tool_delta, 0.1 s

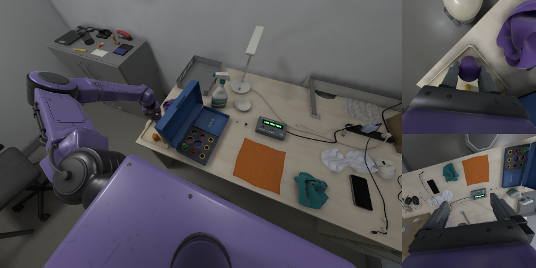R 399 122 167, 0 100 0, -91 0 42, 94. L -283 708 490, 0 100 0, 96 0 27, 44. Base. Head 25 62. Camera 750, 0 88 47, 100 0 0

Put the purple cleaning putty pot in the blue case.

R500500500 L500500492500500500496
